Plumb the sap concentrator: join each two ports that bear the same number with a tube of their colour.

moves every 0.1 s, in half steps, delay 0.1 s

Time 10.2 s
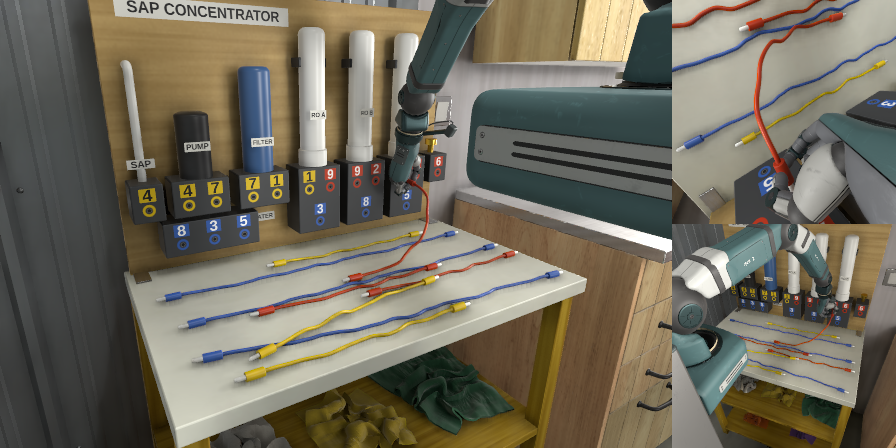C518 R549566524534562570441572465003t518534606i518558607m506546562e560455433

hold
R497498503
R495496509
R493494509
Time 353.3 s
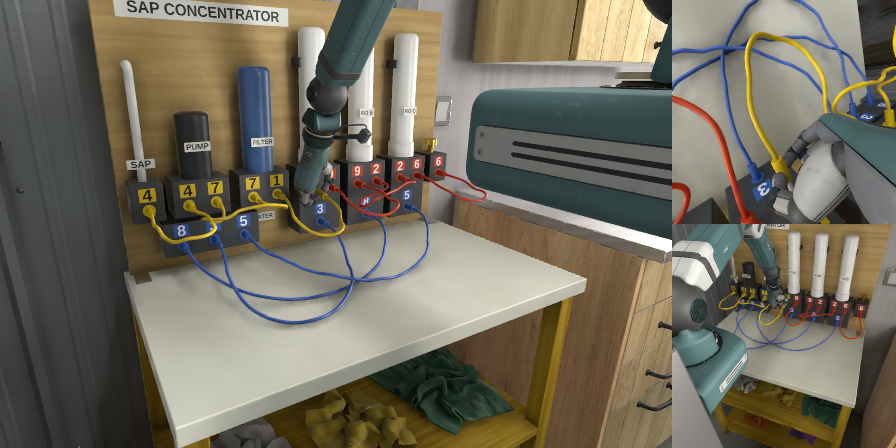C518 R492565490521569569438564455002t518535607i518558608m506545563e533446417

hold
hold
hold
R496500506497500497500
R495502513493500494500
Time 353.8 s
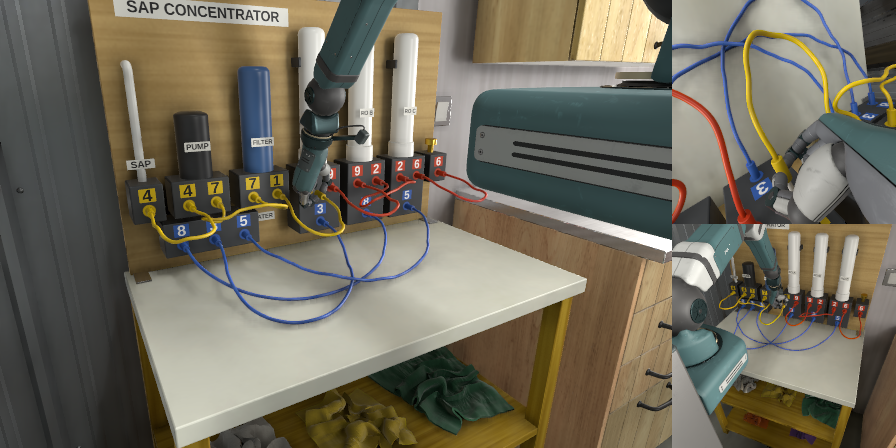C518 R492565490522569569438564455002t518535607i518558608m506545563e532448418

R494502516491500495500
R494502516491502495500
R493500514
R494500511
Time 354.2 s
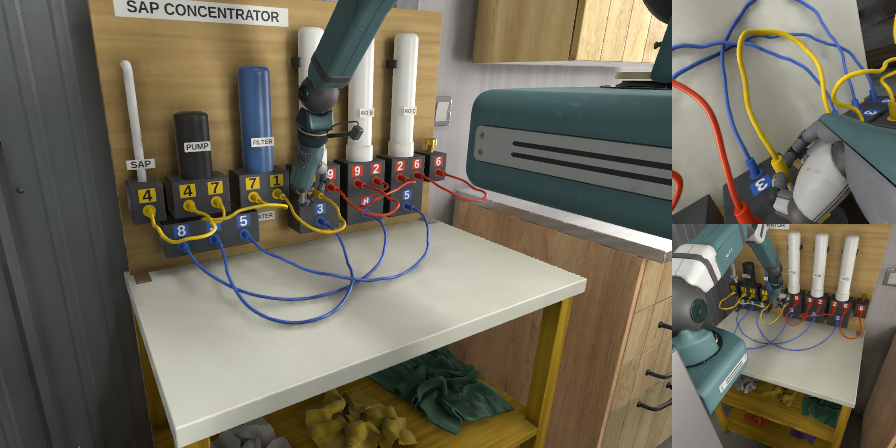C518 R490565494525572565440564452002t518535607i518558608m506545563e532453419

R493498509
R491496510
R491494508
R492492506500498500500
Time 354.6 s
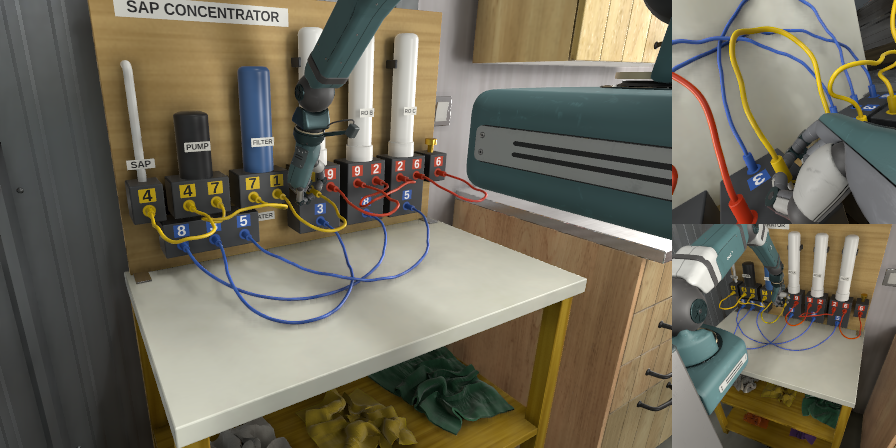C518 R489565495525572565440564452002t519535607i518558608m506545563e531455420

R492494508
R496496510
R496500510
R495502509t499516490
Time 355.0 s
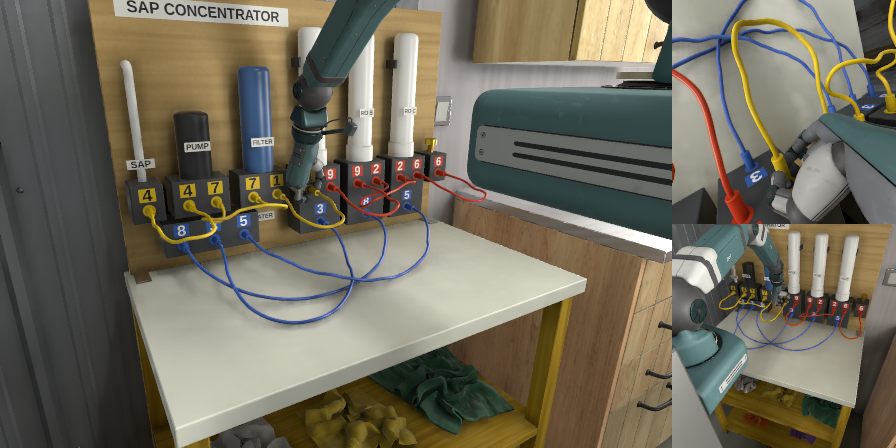C518 R489565496525572565441564451001t520535606i518558608m506545563e531456420

R495500509
R495498509
R496498506500502500500
hold
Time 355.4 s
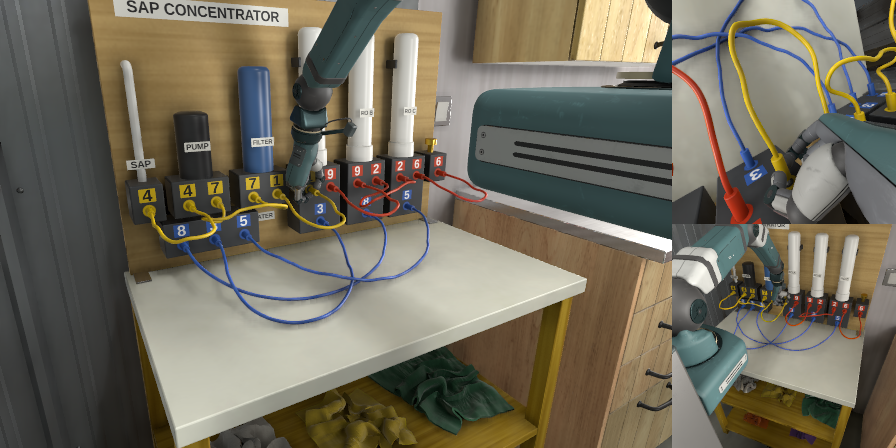C518 R488565497525572565441564451001t520535606i518558608m506545563e531456420

hold
hold
hold
R498500501t499513493i503487493
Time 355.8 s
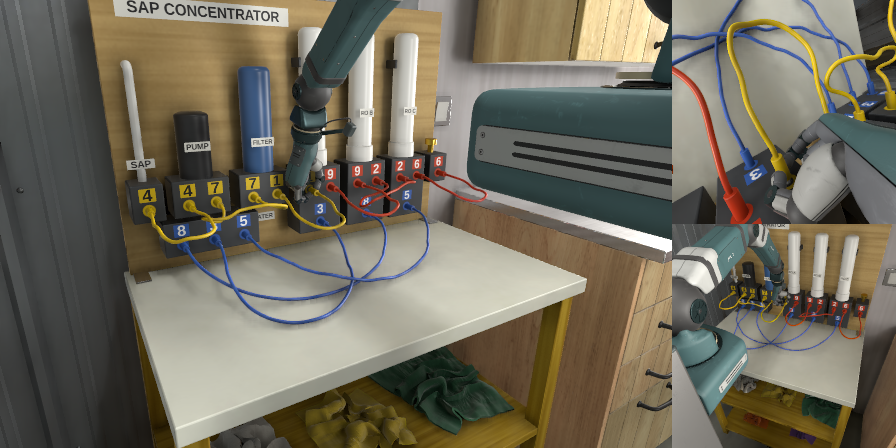C518 R488565497525572565440564452001t520535606i518558608m506545563e531456420

R499502498t499504498i501495498
R505502487t500499500i500501500
R513500475500498500500t500497501i499503500
R520502465t501496501i499504499
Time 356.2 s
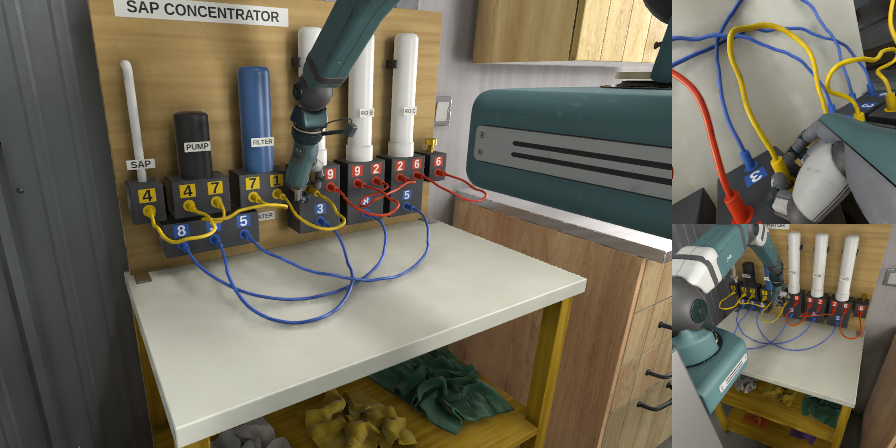C518 R489565494525572565441564451004t519533607i518559608m506545563e531453419

R518500466i500503500
R511500480t501499499
R504500494t499501499i500501500m500499505
Rm500499506
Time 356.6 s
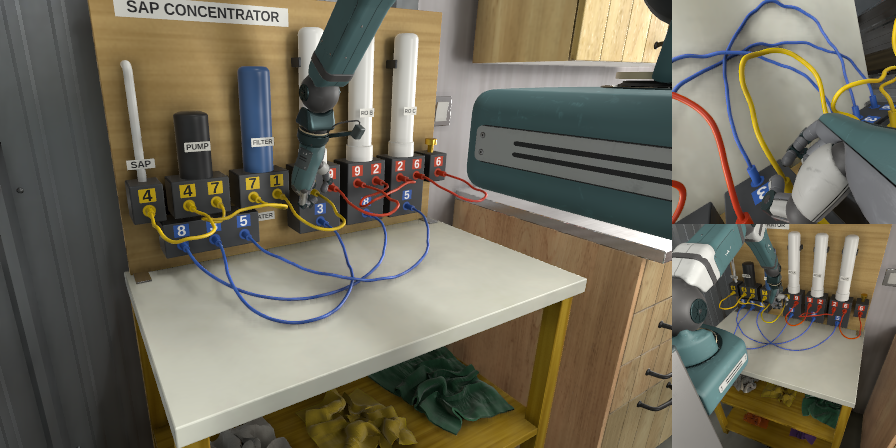C518 R492565490524572565441564451007t519531607i518562608m506544565e532449418

Rt498500499m500500506
Rt498505500i500495500m500500508
R501500502t499505500
R500500504i501495500
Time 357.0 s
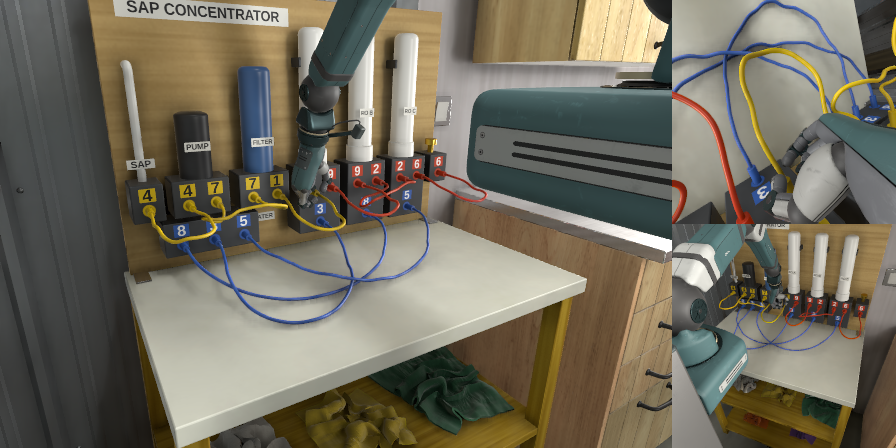C518 R492565490524572565441564451001t518535607i518559608m506544573e532449418

Ri501495500
R499498503i501495500
R499500503t500501500i500495500
R497500503t500497500i500495499
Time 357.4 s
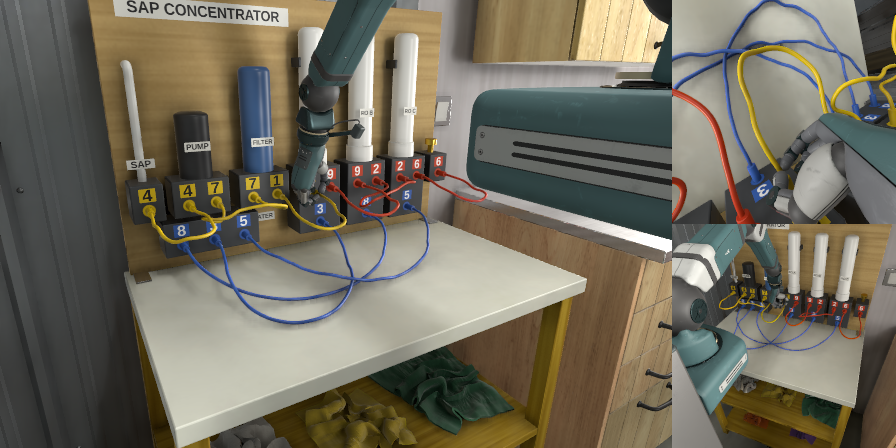C518 R492565490525572565441564451000t518536607i519554608m506544574e532450418

R496500506i501495499
R495500509i501495499
R493498514i501495499
R491496519t499505498i500497498m500500499
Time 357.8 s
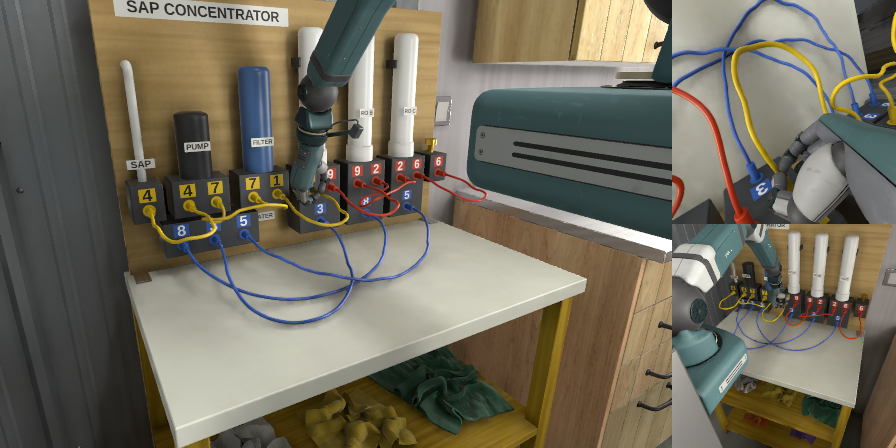C518 R491565491525572565441564451000t519534606i520550608m506544574e532451419

R487496525t499509497i501494496m500500497
R484496529t500512495i502491494
R481496532m500500497
R479496537m500500497
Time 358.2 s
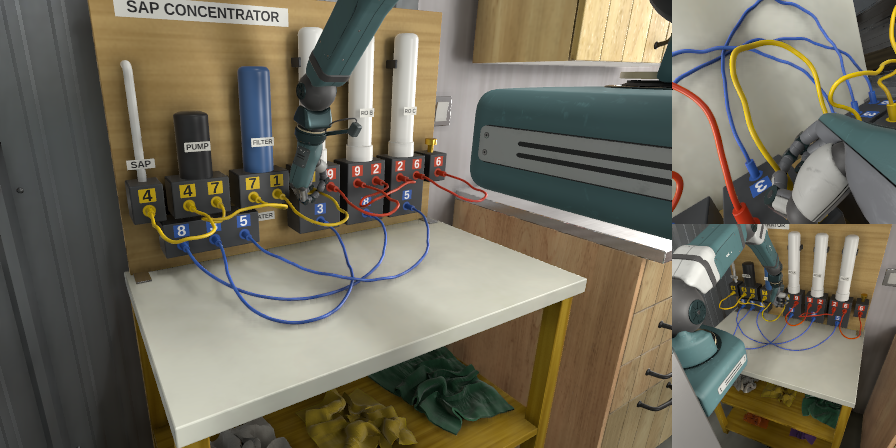C518 R490565493525572564441564451000t520535605i519551607m506544571e531453419

Ri502490495m500500497
R486496530m500500497
R491500519
R497502508t499510496m500500497
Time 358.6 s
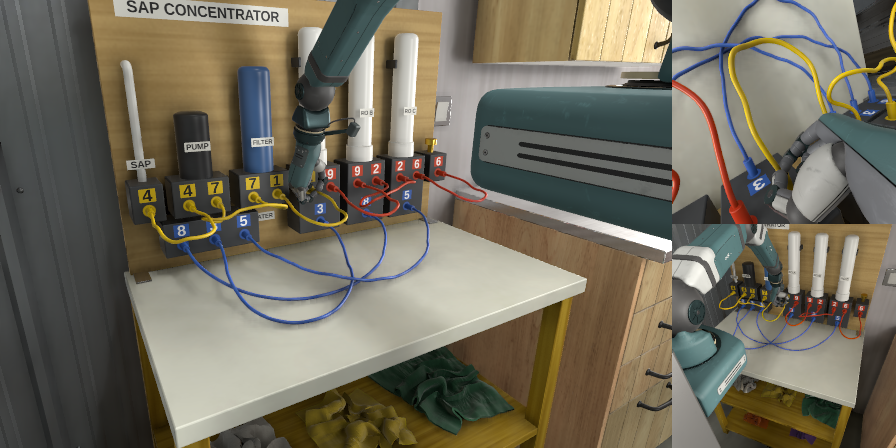C518 R490565493525572565441564451000t520535605i519552607m507544568e531453419

R501502502m500500497
R504502498m500500497
R504500498m500500497
Ri502490494m500501498
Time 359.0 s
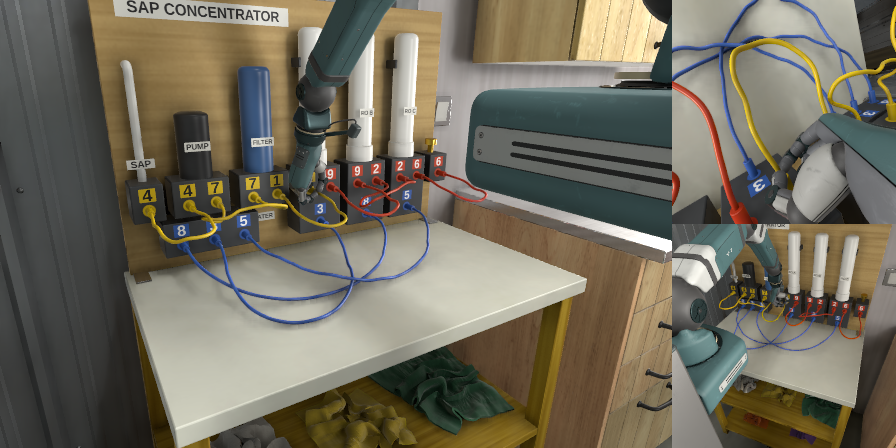C518 R490565492524572565441564451000t519536606i519552608m507544564e532451419

Rt500511495
hold
hold
hold
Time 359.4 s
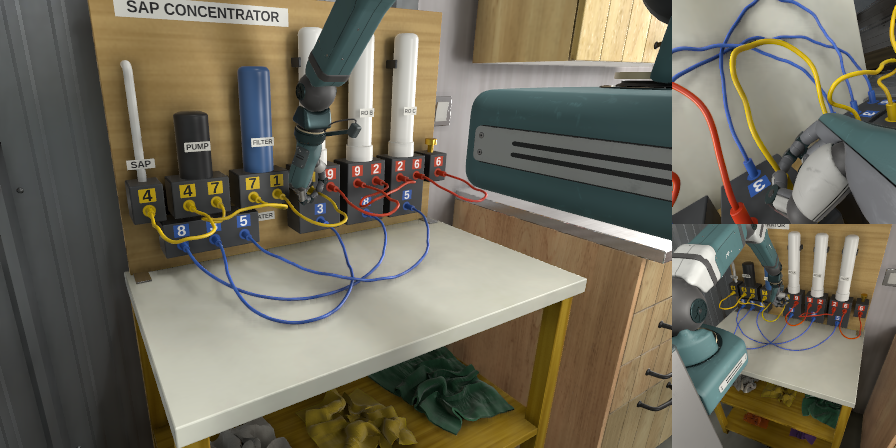C518 R490565492524572565441564451000t519536607i519552608m507545563e532451419

R502500499t498503500i500498499m500499502
R500494494t497487507i497517507m500500506
R497488488500498500500t495478508i496531508m500499510
R498476475500496500500t495475507i496533507
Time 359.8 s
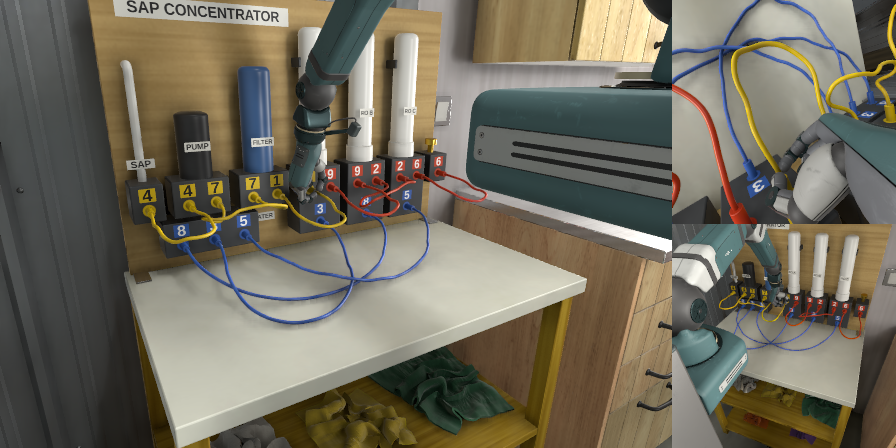C518 R490563491524572565441564451014t517527612i517566614m507544569e532450418

R501466462500498500500t496483503i498519502
R506462458503512507500t499492501m500500502
R514468461504524514500
R517474464504530516500
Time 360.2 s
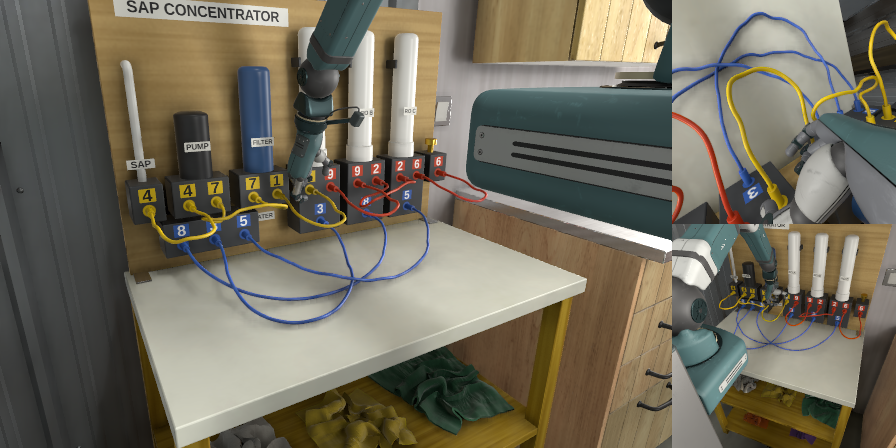C518 R492555482526572564432561459040t514510615i515585616m507544574e533438413

R519480464503532518500t501500500
R521484463504532520500
R524486464504532520500
R526488465502532521500
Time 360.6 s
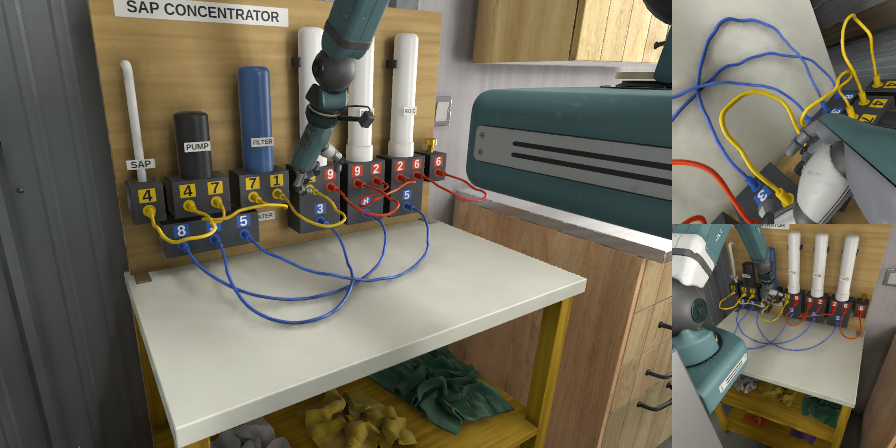C518 R496552475530574560418552476039t515510615i515585616m507544574e537429408

R526490465502530521500
R526492465502530521500
R526492465500530522500
R526492465500530522500
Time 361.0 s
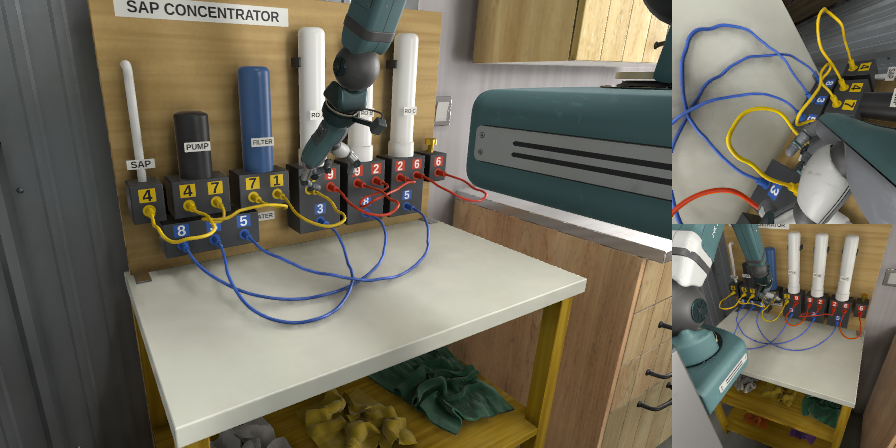C518 R502551467531578554407538497039t515510615i515585616m507544574e540422405

R527494467500528522500
R529494466500528522500
R529494466499528524500
R529496466499528524500
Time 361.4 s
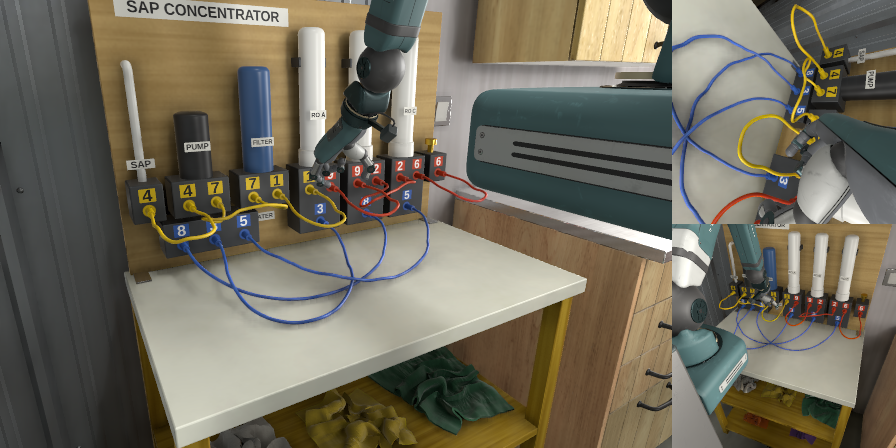C518 R508549458527584547404519521039t515510615i515585616m507544574e543417402

R529496466499528524500
R527496467500526526500
R527496467500526526500
R529496466498526527500
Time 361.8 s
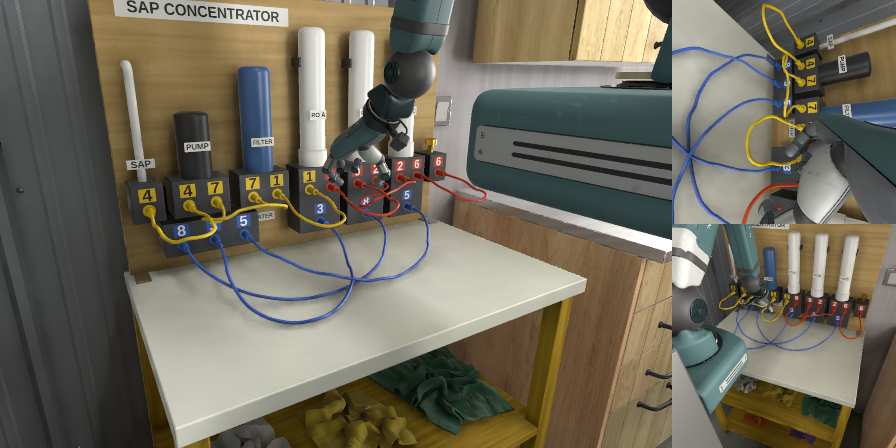C518 R513549451520588543407503537039t515510615i515585616m507544574e545415401

R529496466498524525500
R524496470499522522500
R518498477500518520500
R515498485499512513500
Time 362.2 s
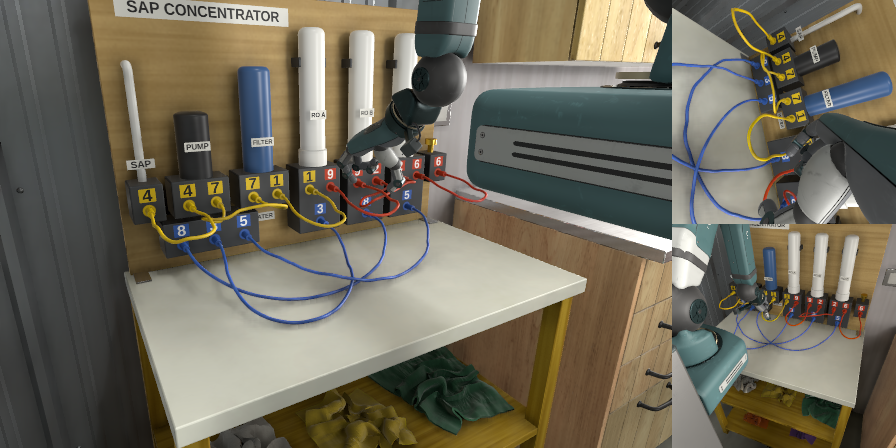C518 R518548444510591539416487553039t515510615i515585616m507544574e546415401

R509500490499508507500
R504500494
hold
R500500500500500500500
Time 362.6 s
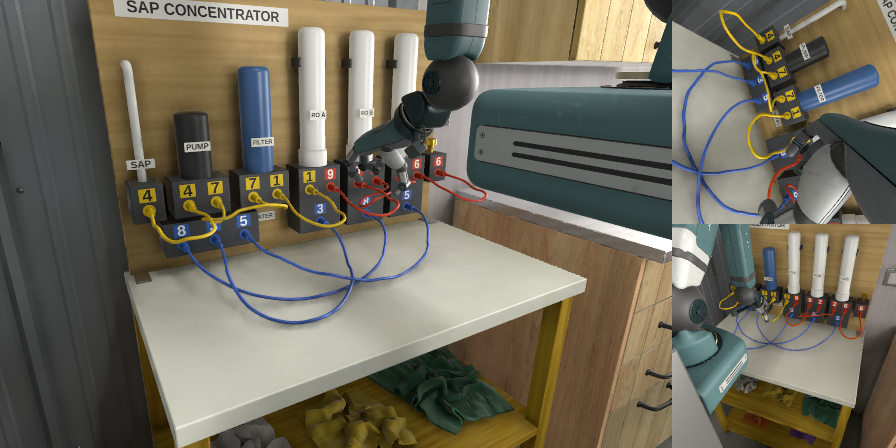C518 R519548443509592538418485555039t515510615i515585616m507544574e547415401

hold
hold
hold
hold
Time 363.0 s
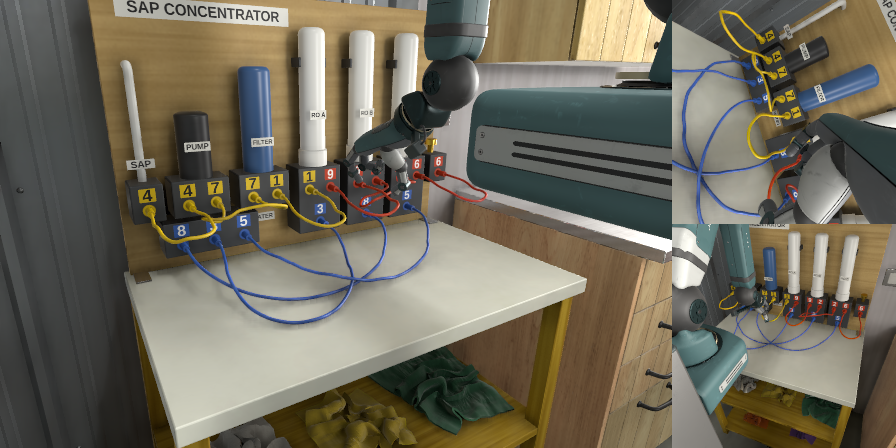C518 R519548443509592538418485555039t515510615i515585616m507544574e547415401

hold
hold
hold
hold
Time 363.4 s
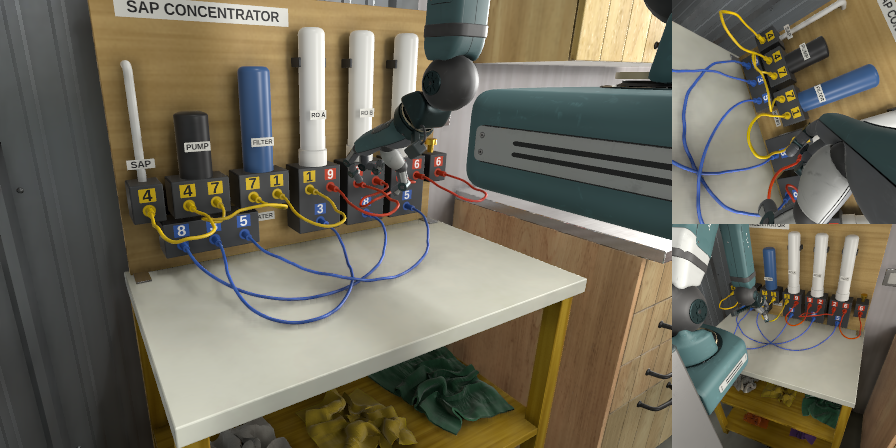C518 R519548443509592538418485555039t515510615i515585616m507544574e547415401

done
